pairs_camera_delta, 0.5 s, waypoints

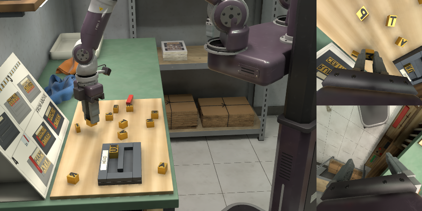R 242 -272 1625, 2 90 44, -73 32 -61, 94. L -215 39 1309, 3 90 44, 70 30 -65, 25. Base. Camera 675, -2 -90 -44

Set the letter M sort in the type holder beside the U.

R: position x=+0 y=+0 z=+0 | L: position x=+27 y=+10 z=-63 rotation rx=+1.0 ry=+38.3 rz=+18.4 grip=-14 | base forward=+0 left=+0 turn_left=+0.0
